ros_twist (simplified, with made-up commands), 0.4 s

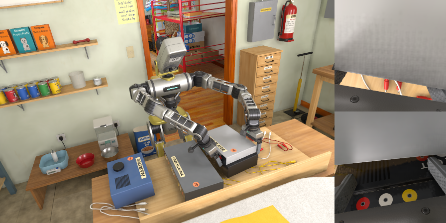R 557 60 82, -4 37 -93, -99 -12 0, 110. L 566 288 90, 0 0 -100, -99 -12 0, 99. Base. Camera 1415 -402 897, -85 23 -47, 31 95 -10

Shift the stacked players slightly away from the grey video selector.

right_twist: {linear: {x: 0.000, y: 0.001, z: 0.000}, angular: {x: 0.00, y: 0.00, z: 0.00}}
right_gripper: {position: 0.110}
left_twist: {linear: {x: 0.001, y: -0.007, z: -0.003}, angular: {x: 0.00, y: 0.00, z: 0.00}}
left_gripper: {position: 0.099}
cmd_vel: {linear: {x: 0.000, y: 0.000}, angular: {z: 0.000}}
